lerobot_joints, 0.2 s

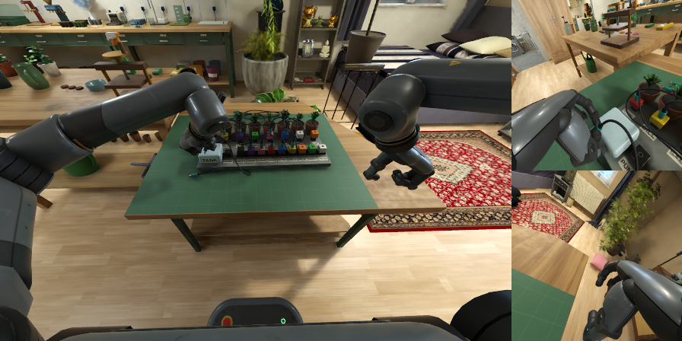R joints 135 94 -131 121 -90 106 -40, 391 -338 137, -1 0 -100, -20 -98 0, 28, tips 17 16 108, 27 77 109, 6 44 75, -13 40 67. L joints 72 58 -58 104 -126 106 -42, 577 155 97, 34 -19 -92, -22 -97 12, 1, tips 17 -33 108, 25 -55 109, 6 -45 63, -14 -43 56. Torso joints 456. Base. Head -1 47. Camera 129 -2 470, 68 -2 -74, -3 -100 0
{"right_j1.pos": 134.7, "right_j2.pos": 94.2, "right_j3.pos": -130.6, "right_j4.pos": 121.5, "right_j5.pos": -90.3, "right_j6.pos": 106.3, "right_j7.pos": -40.2, "right_grip.pos": 29, "right_thumb_x.pos": 17.4, "right_thumb_y.pos": 16.3, "right_thumb_z.pos": 107.9, "right_index_x.pos": 26.7, "right_index_y.pos": 76.8, "right_index_z.pos": 108.7, "right_middle_x.pos": 5.6, "right_middle_y.pos": 44.0, "right_middle_z.pos": 74.8, "right_ring_x.pos": -13.1, "right_ring_y.pos": 40.1, "right_ring_z.pos": 66.7, "left_j1.pos": 72.4, "left_j2.pos": 58.2, "left_j3.pos": -57.8, "left_j4.pos": 103.9, "left_j5.pos": -125.7, "left_j6.pos": 106.4, "left_j7.pos": -42.1, "left_grip.pos": 1, "left_thumb_x.pos": 17.3, "left_thumb_y.pos": -33.1, "left_thumb_z.pos": 107.6, "left_index_x.pos": 24.7, "left_index_y.pos": -55.2, "left_index_z.pos": 108.9, "left_middle_x.pos": 5.6, "left_middle_y.pos": -45.0, "left_middle_z.pos": 62.9, "left_ring_x.pos": -13.6, "left_ring_y.pos": -42.9, "left_ring_z.pos": 55.9, "t1.pos": 456.1, "forward.pos": 0.0, "left.pos": 0.0, "turn_left.pos": 0.0, "pan.pos": -1.5, "tilt.pos": 47.4}

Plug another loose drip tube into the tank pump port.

{"right_j1.pos": 135.0, "right_j2.pos": 94.2, "right_j3.pos": -130.8, "right_j4.pos": 121.4, "right_j5.pos": -90.3, "right_j6.pos": 106.3, "right_j7.pos": -40.2, "right_grip.pos": 29, "right_thumb_x.pos": 17.5, "right_thumb_y.pos": 16.3, "right_thumb_z.pos": 108.2, "right_index_x.pos": 26.4, "right_index_y.pos": 76.8, "right_index_z.pos": 108.4, "right_middle_x.pos": 5.6, "right_middle_y.pos": 43.9, "right_middle_z.pos": 74.6, "right_ring_x.pos": -13.4, "right_ring_y.pos": 39.6, "right_ring_z.pos": 66.8, "left_j1.pos": 75.9, "left_j2.pos": 55.8, "left_j3.pos": -61.7, "left_j4.pos": 102.1, "left_j5.pos": -125.4, "left_j6.pos": 107.7, "left_j7.pos": -31.1, "left_grip.pos": 1, "left_thumb_x.pos": 19.4, "left_thumb_y.pos": -40.0, "left_thumb_z.pos": 105.2, "left_index_x.pos": 24.7, "left_index_y.pos": -47.3, "left_index_z.pos": 103.9, "left_middle_x.pos": 5.6, "left_middle_y.pos": -45.0, "left_middle_z.pos": 62.8, "left_ring_x.pos": -13.5, "left_ring_y.pos": -43.0, "left_ring_z.pos": 55.8, "t1.pos": 456.2, "forward.pos": -0.2, "left.pos": 0.0, "turn_left.pos": 0.0, "pan.pos": -1.5, "tilt.pos": 47.4}
